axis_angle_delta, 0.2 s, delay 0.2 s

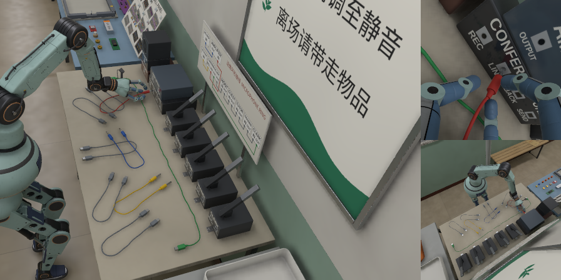R 577 303 35, 92 1 -40, 21 -87 45, 31, tips 0 -23 147, 20 11 146, -20 12 146. Base. Camera 128 -1348 1358, 34 64 -69, 93 -36 13

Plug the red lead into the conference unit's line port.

position: 0.0 -0.5 -0.2; rotation: -0.77 0.37 -0.51 0.1; gripper: 2.1; thumb: 0.0 0.7 0.0; index: -0.4 -0.3 0.0; middle: 0.4 -0.3 0.0
base: 0.0 0.0 0.0
